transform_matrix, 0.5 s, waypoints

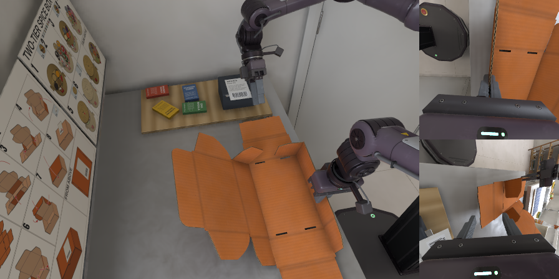R 505 -333 992, 1 71 -70, 0 70 71, 60. L 426 8 930, 10 -13 -99, 99 2 10, 2. Base. Camera 748 373 1653, -7 -65 -75, -99 16 -5
right matrix: -1.000 -0.004 0.005 0.505 0.001 0.704 0.710 -0.333 -0.007 0.710 -0.704 0.992; gripper: 0.060
left matrix: -0.004 0.995 0.103 0.426 0.991 0.017 -0.134 0.008 -0.135 0.101 -0.986 0.930; gripper: 0.002
base: 0.000 0.000 0.000

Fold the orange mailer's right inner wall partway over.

right matrix: -1.000 -0.003 0.001 0.504 -0.002 0.706 0.709 -0.299 -0.003 0.709 -0.706 0.978
left matrix: -0.002 0.988 0.157 0.424 0.968 0.041 -0.247 0.018 -0.250 0.151 -0.956 0.952; gripper: 0.000
